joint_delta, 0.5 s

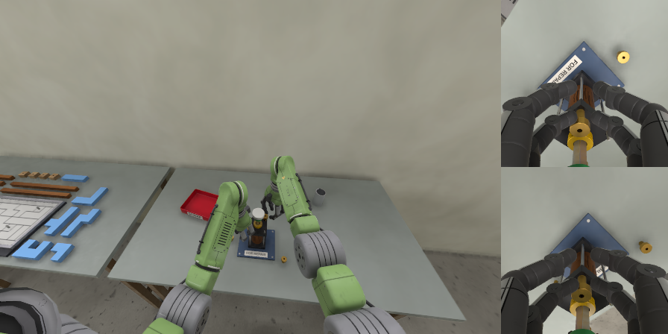R joints -14 32 37 31 139 130 -76, 612 -40 174, -8 8 -99, -71 -70 0, 13, tips 18 -15 146, 18 14 146, -18 14 146, -18 -14 146. L joints -14 -7 54 69 128 142 4, 509 78 171, 8 -8 -99, 72 70 0, 16, tips 18 16 146, 18 -16 147, -18 -15 146, -18 15 146. Torso joints 841. Base. Camera 119 9 848, 76 7 -64, 10 -100 0

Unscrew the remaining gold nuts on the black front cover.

R468435551538482535511504t500499500i500502501m500502501r500497501 L477586450451518473546501t500500500i500500500m500498500r500501500 B500500500
